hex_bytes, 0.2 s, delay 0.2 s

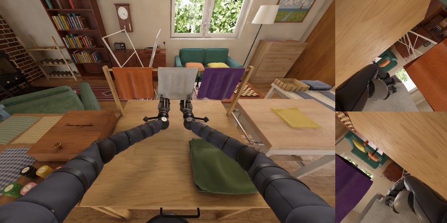R 143 445 652, 0 -58 81, 0 81 58, 0, tips 16 37 125, 21 49 125, 7 49 126, -12 47 121, -27 49 109. L -40 435 645, 0 -59 81, -1 -81 -59, 0, tips 16 -40 125, 21 -52 126, 6 -49 126, -12 -47 122, -28 -50 109. Base. Head 0 41. Camera 1437, 0 66 75, 100 0 0

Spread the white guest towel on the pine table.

80974E777800800800FFF80080080080080080080080080080080080080080080080A898782800800800FFF800800800800800800800800800800800800800800800800800800800800
